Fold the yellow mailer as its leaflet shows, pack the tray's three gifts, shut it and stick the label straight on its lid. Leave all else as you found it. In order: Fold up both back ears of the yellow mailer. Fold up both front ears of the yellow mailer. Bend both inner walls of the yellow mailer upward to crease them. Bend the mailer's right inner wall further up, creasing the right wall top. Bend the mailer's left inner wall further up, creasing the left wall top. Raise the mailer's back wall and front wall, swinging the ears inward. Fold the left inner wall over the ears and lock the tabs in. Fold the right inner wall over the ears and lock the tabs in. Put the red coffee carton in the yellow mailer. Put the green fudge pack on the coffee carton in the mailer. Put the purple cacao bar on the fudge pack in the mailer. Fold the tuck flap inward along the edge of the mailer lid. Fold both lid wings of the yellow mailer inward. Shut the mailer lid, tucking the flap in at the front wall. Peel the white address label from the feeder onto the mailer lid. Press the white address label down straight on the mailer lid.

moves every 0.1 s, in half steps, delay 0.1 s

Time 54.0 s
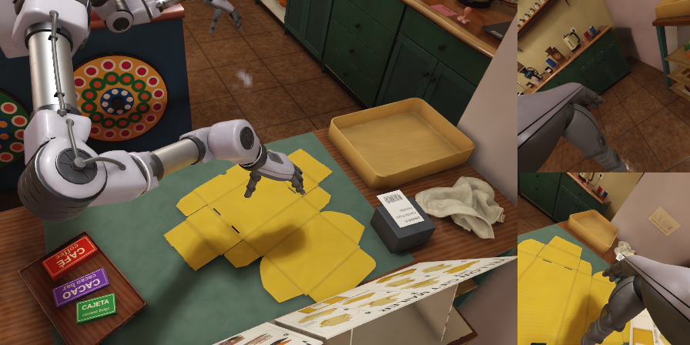C545 R515671415500600500592500539096t515488623i526605624m505606625r484606622l460602603e435600351 L478680632500600499408500461096t515512623i526395624m505394625r484394622l460398603e391643576

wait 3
Lm500510500r500504501
Lm500534493r502523499l503512505
Lm500554471r505557480l509542503
Li500501500m500547457r504558455l512561479
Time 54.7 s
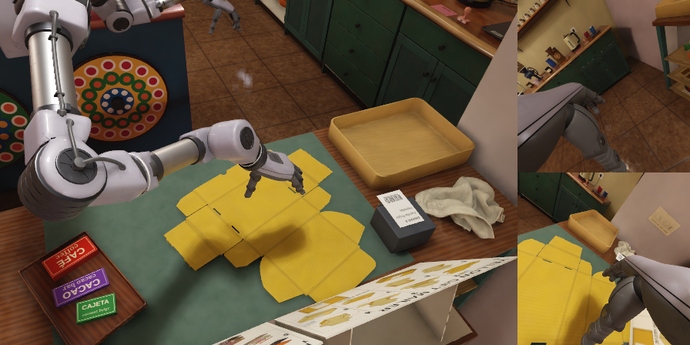C545 R515671415500600500592500539096t515488623i526605624m505606625r484606622l460602603e435600351 L478680632500600500408500461078t515512623i526395624m505443606r488441611l467430609e391643576

Lm500524463r502535451l509545455
Ll503518458
Li500499500m500502493r500501490l500501478
Lm500500495r500500495
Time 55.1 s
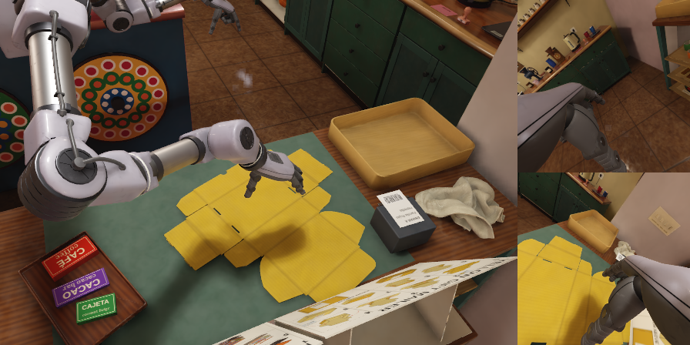C545 R515671415500600500592500539096t515488623i526605624m505606625r484606622l460602603e435600351 L478680632500600500408500461071t515512623i526395624m505457578r489461570l473462562e391643576

Lr500499496l500500497
Rm500499500 Lm500500498
Rm500488501r501494501l500499500
Rm500457488r503467498l504483506
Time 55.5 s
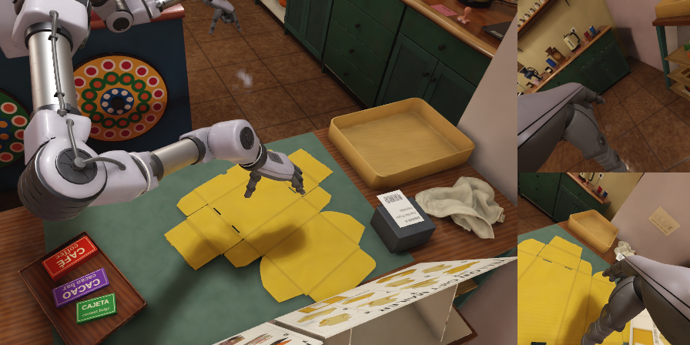C545 R515671415500600500592500539096t515488623i526605624m505603626r484605622l460601603e435600351 L478680632500600499408500461072t515512623i526395625m505456574r489460566l473462559e391643576

Rm500443464r505439474l510452499
Ri500499500m500459455r504447453l512440473
Rm500483468r501474452l507460454
Rr500495472l502487461
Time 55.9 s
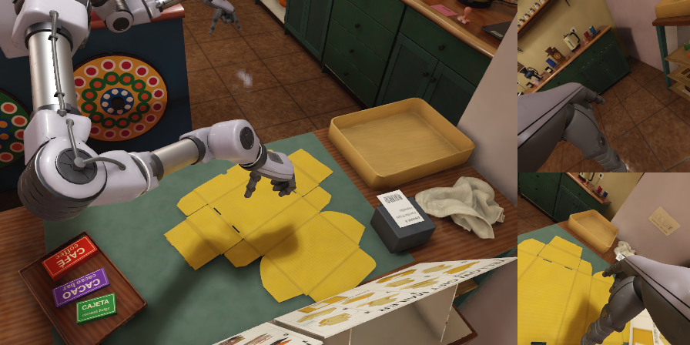C545 R515671415500600500592500539072t515488623i526604625m505545582r489540577l473538578e435600351 L478680632500600499408500461072t515512623i526395625m505457574r489460566l473462559e391643576

Ri500501500m500498493
Rr500500496l500500494
Ri500498501m500500497 Li500501500
R508500510500496500500t500504501i499492501r500500499 L507500493500506500500t500497501i500504501
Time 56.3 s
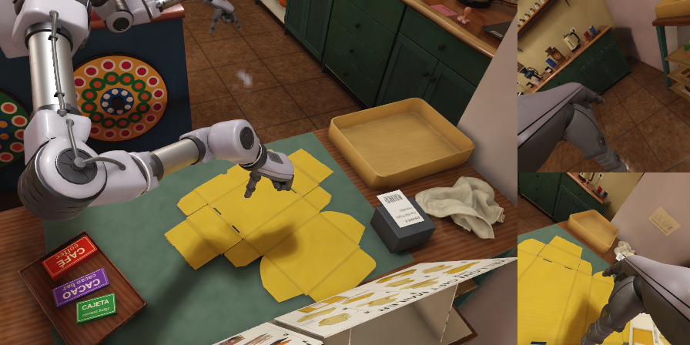C545 R515671415500600500592500539071t515488623i526605625m505543575r489540566l473537560e435600351 L478680632500600499408500461071t515512623i526395625m505457574r489460566l473462559e391643576

R516504530500486500500t500507501i499489501 L516500479500514500500t500493501i499507501
R519506553501480499500t500509501i499489500 L523498472500520497500t500490501i499509501
R524506563501476499500t500510500i499490496 L527498468500524497500t500490500i499509500
R532506572501470499500t500510498i499490492 L531500458499530499500t500490498i499509497
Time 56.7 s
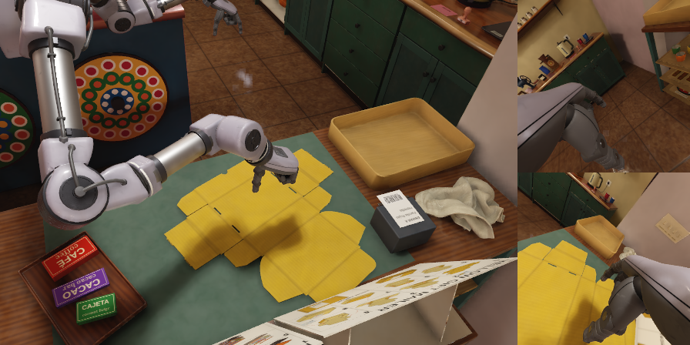C545 R519673423500600501587499550053t515498624i524589625m505544574r489540566l473537559e430626364 L482680627501600500404501473055t515502624i525406626m505457574r489460566l473462559e394643574

R538506586501464499500t500510493i499491488 L539500449499534499500t500490493i499510493
R540506593503462497500t500510489i499491488 L543496447500536497500t500490489i499510489
R538508592503462497500t500510487i499491493 L543498447498538496500t500490486i499509487
R538508589501462499500t500510491i500496497 L541500446498538496500t500490491i499509491
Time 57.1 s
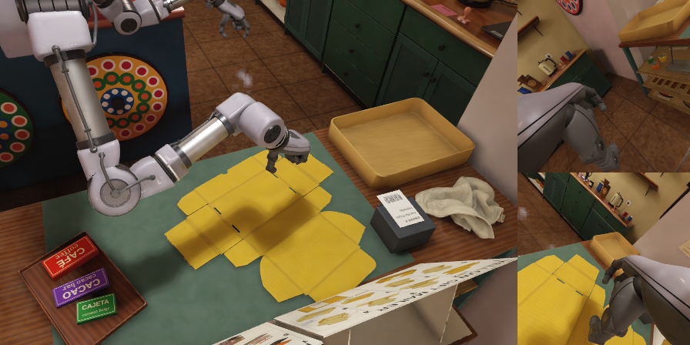C545 R526674442501600503571497571032t515513613i524576611m505544574r489540566l473537559e438645391 L490680616503600499400503499033t515487613i524421614m505457574r489460566l473462559e400643571

R538508592501462499500t500504495i500497499 L540500447499538499500t500497500i500503500
R540508590503462497500t500503498 L541498449499536499500t500501500i500499500
R540508590503462497500t500502500i500499500 L543500444497538497500t500499499i500501499
R540506590501464499500t500502500 L541498449498536496500t500498497
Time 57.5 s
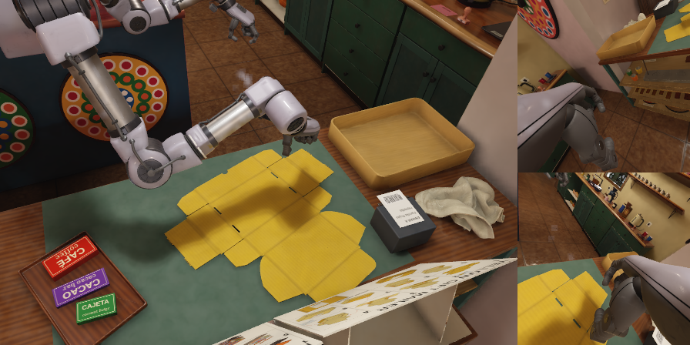C545 R535676461501600505549495587025t515518608i523573610m505544574r489540566l473537559e449649415 L499680605504600497404505526028t515484610i524424611m505457574r489460566l473462559e409640568

R538508589501464499500 L540498447500536497500t500497498i500502499
R538508589503462497500 L540498447500538497500
R539508587503462497500 L541498446500538497500t500491498i499508497m500500498r500500498l500500499
R540508590504464498500 L543498447499538499500t500499500i500501500m500500501r500501500l500500501
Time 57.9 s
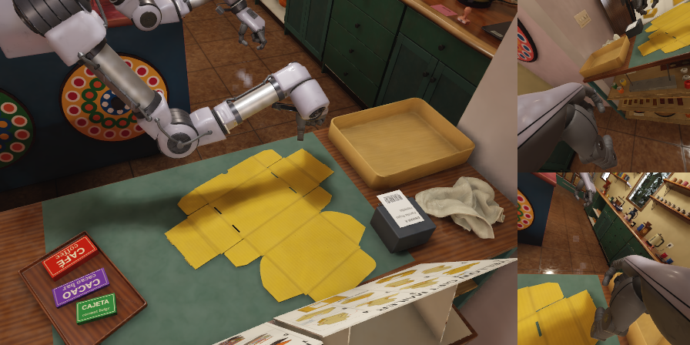C545 R543678480501600507523493597024t516520608i523573610m505544574r489540566l473537559e462643435 L507680594505600496414507551022t515479608i523428609m505457574r489460566l473462559e419634565

R540508590501464499500 L541498449499536499500m500500501r500500501l500500501
R538508583501466499500 L537498453500534497500m500500501r500500501
R535506578501468499500 L535500453500532497500
R521504546501480499500 L523498472499520499500
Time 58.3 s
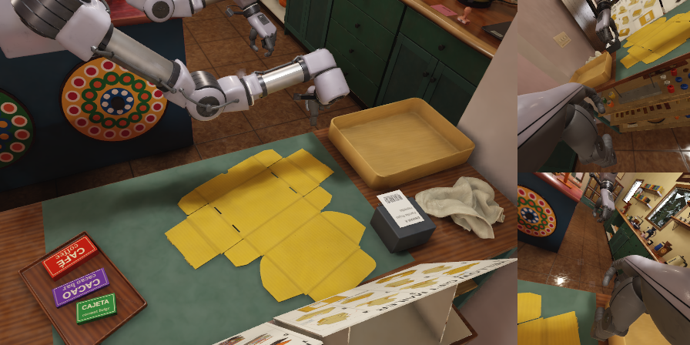C545 R551679498499600508498492600024t516520608i523573610m505544574r489540566l473537559e477626451 L516679584506600494430508571023t515480608i523427610m505457575r489460566l473462560e431625563

R505502518 L509500487
R496506499
hold
hold
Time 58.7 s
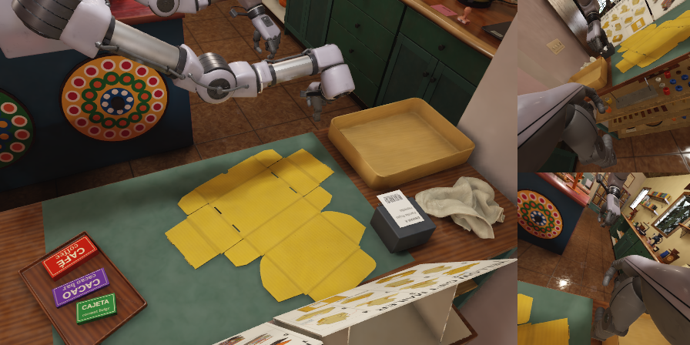C545 R551679500499600509495491599024t516520608i523573610m505544574r489540566l473537559e479622453 L517679582506600493432509573023t515480608i523427610m505457575r489460566l473462560e433623563

hold
hold
hold
hold
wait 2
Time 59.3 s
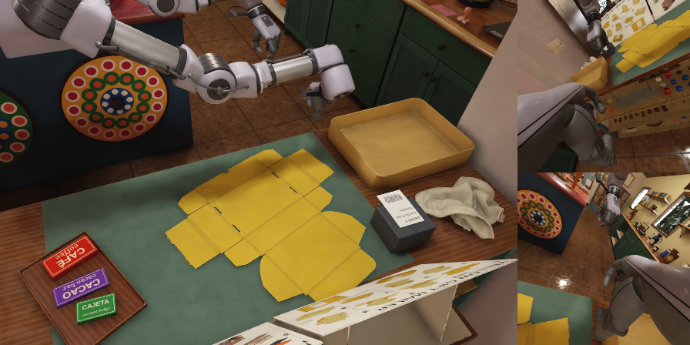C545 R551679500499600509495491600024t516520608i523573610m505544574r489540566l473537559e479623453 L517679582506600493432509573023t515480608i523427610m505457575r489460566l473462560e433623563

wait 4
B500501499
B501503494
B502506486
B503510477
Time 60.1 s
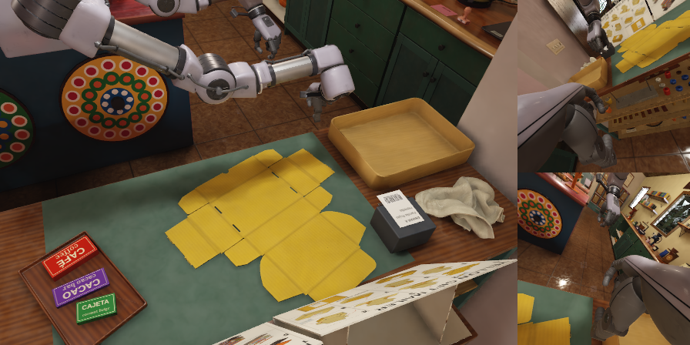C545 R551679498500600509497491600024t516520608i523573610m505544574r489540566l473537559e478623453 L518679581506600493433509574023t515480608i523427610m505457575r489460566l473462560e434623563

B504514469
B505518461
B507521453
B508524446
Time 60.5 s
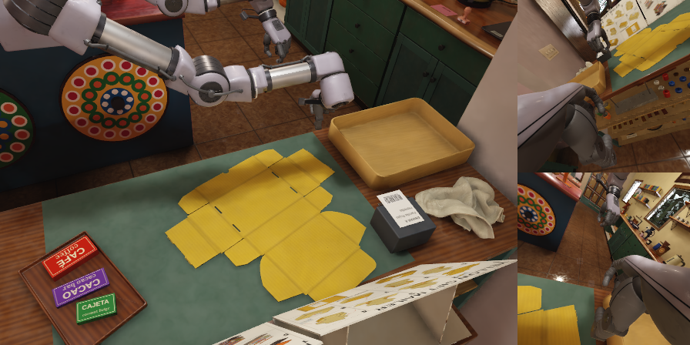C545 R552680487500600509508491599024t516520608i523573610m505544574r489540566l473537559e474623450 L528679573505600493442509581023t515480608i523427610m505457575r489460566l473462560e442623564

B509526440
B510530433
B511532428
B512533424
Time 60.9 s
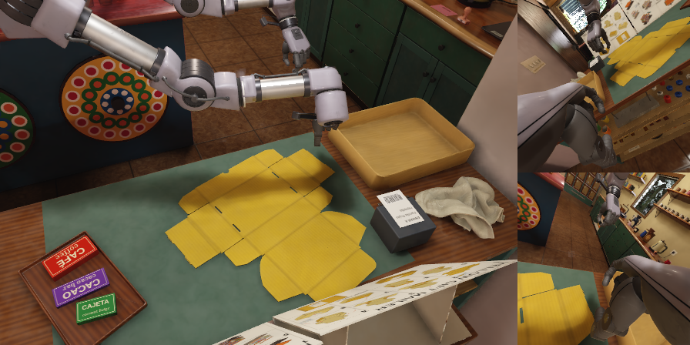C545 R550679468502600508526491596024t516520608i523573610m505544574r489540566l473537559e467623446 L543679556503600492458509590023t515480608i523427610m505457575r489460566l473462560e457622564

B512535420
B513536417
B513537416
B514538413
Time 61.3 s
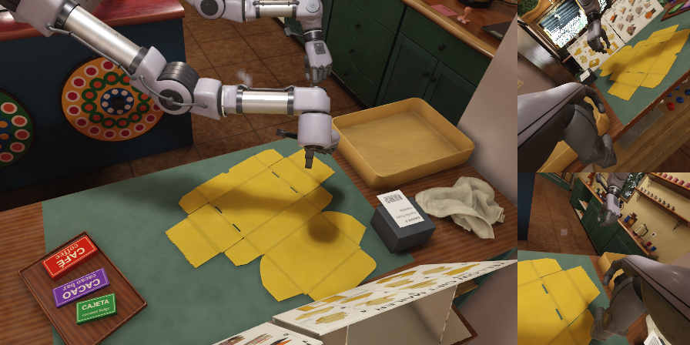C545 R543680444504600508548491587024t516520608i523573610m505544574r489540566l473537559e457623442 L557680532501600491481509598023t515480608i523427610m505457575r489460566l473462560e476622560

B514538415
B513537416
B513538414
B513536418
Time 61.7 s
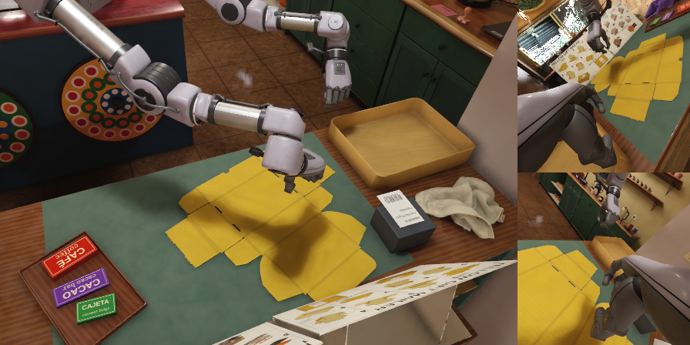C545 R530679422506600507568491573024t516520608i523573610m505544574r489540566l473537559e446623442 L565679504499600491505509599023t515480608i523427610m505457575r489460566l473462560e493622551

B513536419
B512533424
B511531429
B510529434
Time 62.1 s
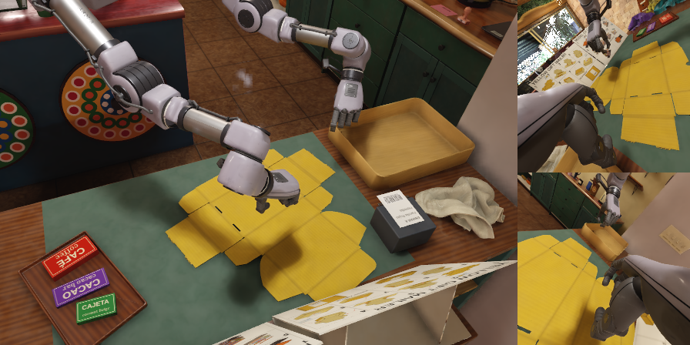C545 R514679406507600505583491556024t516520608i523573610m505544574r489540566l473537559e436623443 L566679478497600492527509596023t515480608i523427610m505457575r489460566l473462560e506622539

B508526442
B507524447
B506520455
B506516463
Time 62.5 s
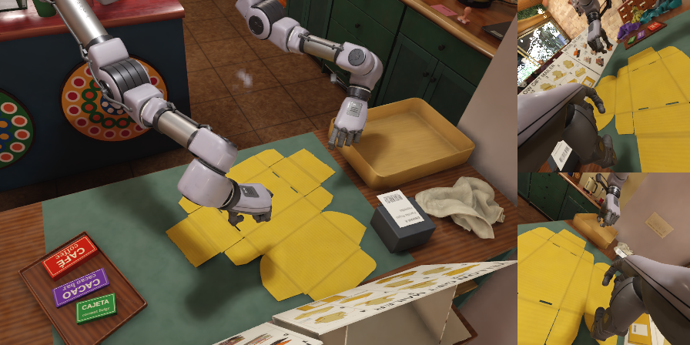C545 R499679396508600504591491541024t516520608i523573610m505544574r489540566l473537559e430623446 L563679458496600492543509590023t515480608i523427610m505457575r489460566l473462560e514622530

B504513471
B503509480
B501505488
hold
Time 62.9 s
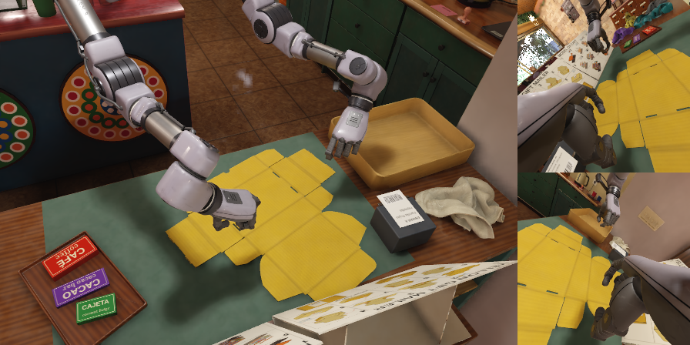C545 R495680393508600503593491536024t516520608i523573610m505544574r489540566l473537559e427623447 L562679452496600493547509588023t515480608i523427610m505457575r489460566l473462560e517623526

L500500500
hold
hold
hold
hold
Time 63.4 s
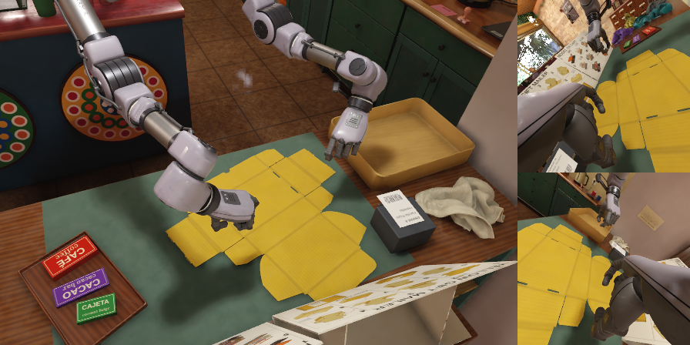C545 R495679393508600503593491536024t516520608i523573610m505544574r489540566l473537559e427623447 L561679452496600492547509588023t515480608i523427610m505457575r489460566l473462560e516623526

hold
R500506500 L500506500
R500518500e500518500 L500518500e500518500
R500532500e500536500 L500530500e500536500
R499544501e500546500 L499544501e500546500
R500552500e501540499 L500554500e501540499
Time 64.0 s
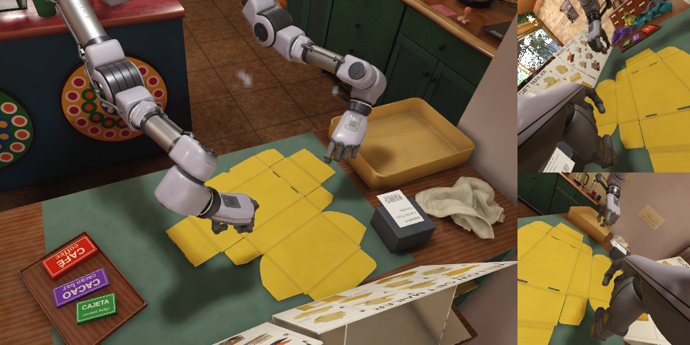C545 R495686394508600503593491536024t516520608i523573610m505544574r489540566l473537559e427628447 L561685452496600492548509588023t515480608i523427610m505457575r489460566l473462560e516628526

R501554499e501540499 L501554499e501540499
R500548500e500544500 L501548499e501544499
R500542500e500546500 L500542500e500546500
R500544500e500544500 L500544500e500546500
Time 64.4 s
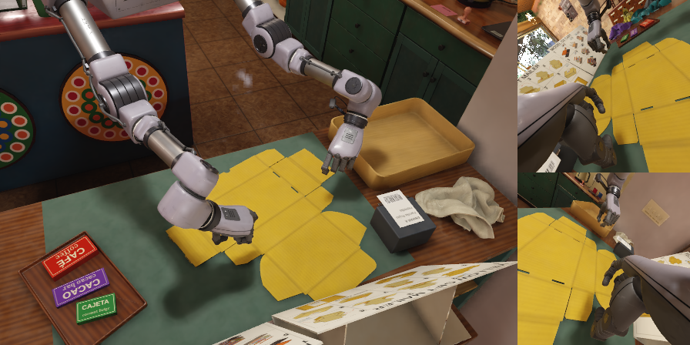C545 R495695393508600503593491536024t516520608i523573610m505544574r489540566l473537559e427637447 L561695452496600492547509588023t515480608i523427610m505457575r489460566l473462560e517637526

R500546500e500544500 L500546500e500544500
R500544500e500544500 L500544500e500544500
R500540500e500544500 L500540500e499544501
R500542500e500544500 L500542500e499544501
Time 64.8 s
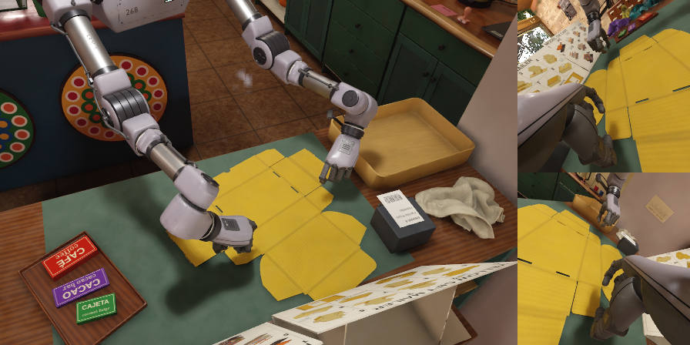C545 R495704393508600503593491536024t516520608i523573610m505544574r489540566l473537559e427646447 L561704452496600492547509588023t515480608i523427610m505457575r489460566l473462560e517646526

R500542500e500544500 L500542500e500544500
R500536500e499546501 L500536500e499546501
R500522500e499538501 L500522500e499538501
hold
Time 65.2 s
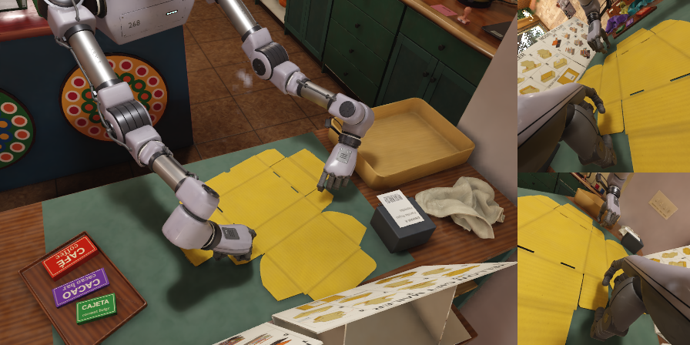C545 R495712393508600503593491536024t516520608i523573610m505544574r489540566l473537559e427655447 L561712452496600492547509588023t515480608i523427610m505457575r489460566l473462560e516655526

hold
hold
hold
hold
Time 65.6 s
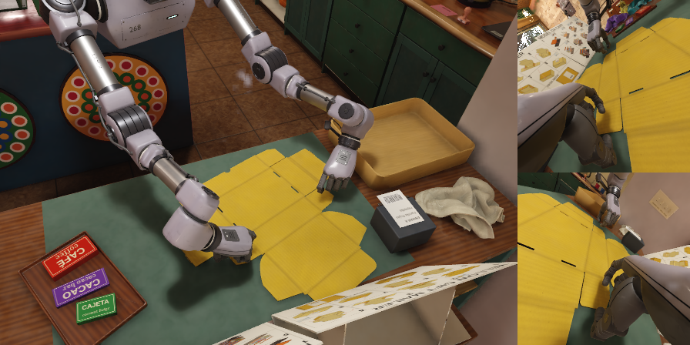C545 R495712393508600503593491536024t516520608i523573610m505544574r489540566l473537559e427656447 L561712452496600492547509588023t515480608i523427610m505457575r489460566l473462560e517656526

R500500500 L500500500
hold
hold
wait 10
R494520503500504500500 L498520493500504500500
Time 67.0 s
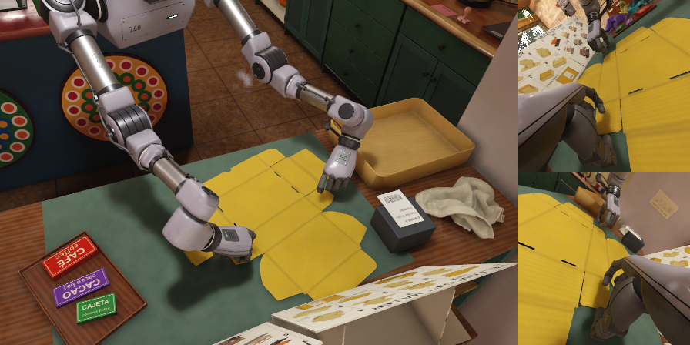C545 R495712393508600503593491536024t516520608i523573610m505544574r489540566l473537559e427656447 L561712452496600492547509588023t515480608i523427610m505457575r489460566l473462560e516656526

R489538506500506500500 L497538489500506500500
R492542506 L497540492499506499500
R497530503 L497530497497502497500
hold
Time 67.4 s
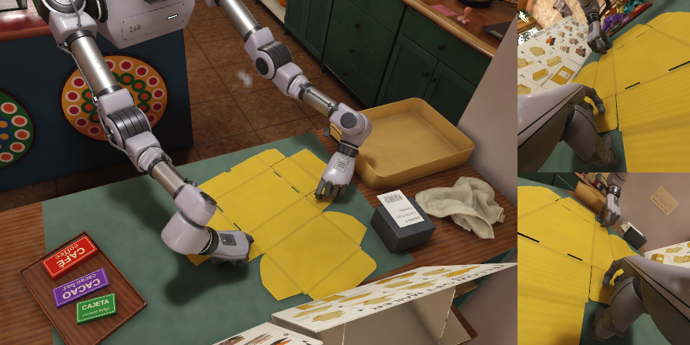C545 R494718394508600503594491534024t516519608i523572609m505544574r489540566l473537559e426657448 L561718450496600491550509586023t517480607i523427609m505457575r489460566l473462560e519649522

R496516504500500500500 L496518504
Ri500501501 Lt498501502
Rt498501502
Lt497501503
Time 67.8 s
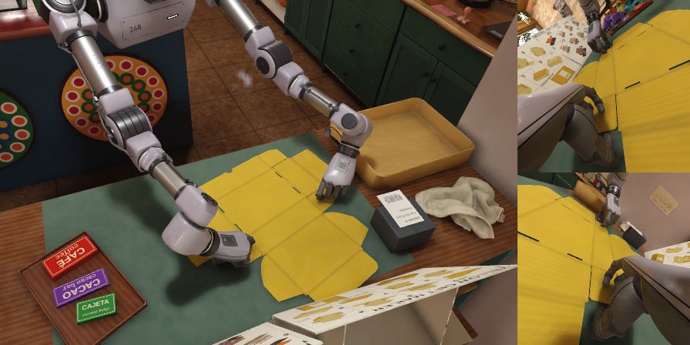C545 R494718394508600503594491534024t517520607i523573609m505544574r489540566l473537559e426657448 L562718450497600491550509586023t517480607i523427609m505457575r489460566l473462560e519649522

Li500499502
Ri500501502 Lt496501503
Rt498500503 Lt496501503
Rt497500503 Lt495501504
R497514506 L492516506i500498502
R500508508 L493510502500502500500
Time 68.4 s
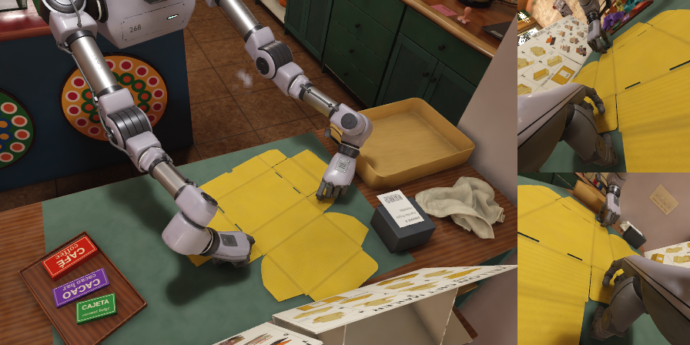C545 R494718394508600503594491533023t516520608i523573609m505544574r489540566l473537559e426657448 L562718450497600492550509586022t516479608i523428609m505457575r489460566l473462560e519649522

R506500511501500499500t497500502 L493502499i500498502
R509500514 L491502495499502501500t497502503
R510502512 L490504493500502503500t498502502
R510502509500500500500 L488504492t499501501i500499500
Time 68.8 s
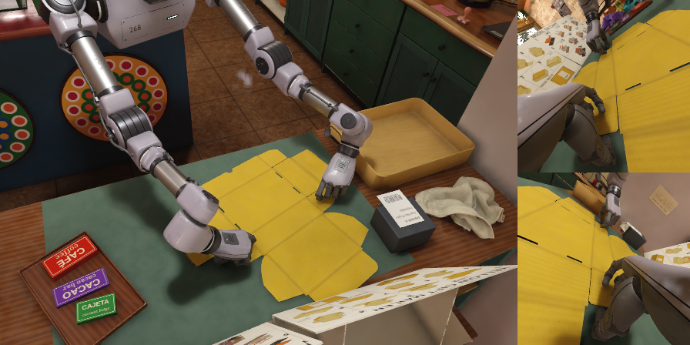C545 R495718395508600503594491533024t513520610i523573611m505544574r489540566l473537559e427658449 L561717449497600492551508586024t513481610i523426611m505457575r489460566l473462560e519646520

R508502510t501500500 L486506495500500503500t500500501i500500499
R498504514i500500499 L482506508t501499500i500501498
R488504519500498500500t502500499i500499499 L477506519499498501500t502498500
R483504522 L473508527t503497499
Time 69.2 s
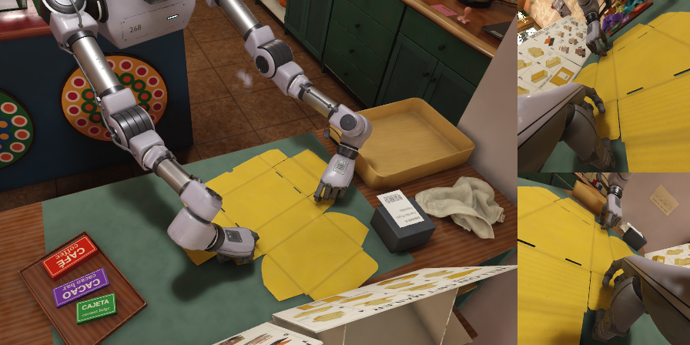C545 R496718397508600503594491534025t513518610i523573610m505544574r489540566l473537559e426661451 L559717449496600492551509586026t512483610i523427609m505457575r489460566l473462560e516653523

R481502524500498500500t503502499 L474506528500496500500t504497499
R483502522t504503499 L476506527t504497499
R484502521501498499500t503504499 L476504524500496503500t503496499
R492500515t503504499 L482504516500498503500
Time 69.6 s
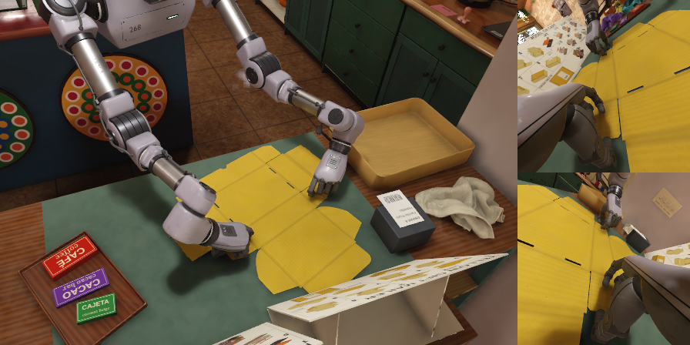C545 R492718401508600502593492535026t515517609i523573610m505544574r489540566l473537559e422667455 L555718454497600493549508587026t514483609i523427609m505457575r489460566l473462560e510664530

Rt503505499 Lt503495499
R502500504
Rt503506499 Lt503495499
L494502500t502494499
